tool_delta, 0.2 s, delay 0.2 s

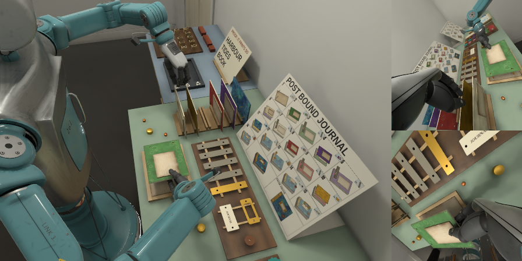R -68 699 444, -47 20 86, 5 98 -20, 0, tips 15 39 124, 21 53 126, 4 54 125. L -61 574 741, 0 100 0, -75 0 66, 6, tips 15 -36 125, 21 -57 125, 4 -57 125. Base. Camera 781, 0 74 67, 100 -1 0

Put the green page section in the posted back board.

R500506501500500500500t505536479i497474486m501489494 L500500500500500500501t500500500i500500500m500500500 B500500500
